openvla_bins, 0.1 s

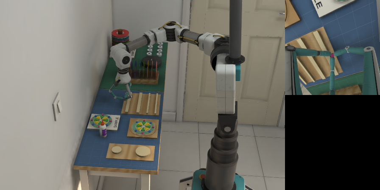R -107 42 2312, 0 83 55, -54 -47 70, 10, tips 0 -12 167, 9 6 167, -10 5 167. Base. Camera 2099, 0 -83 -56

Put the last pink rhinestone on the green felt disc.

131 138 113 128 123 125 12 128 128 128 128 128 128 128 128 128 128 128 128
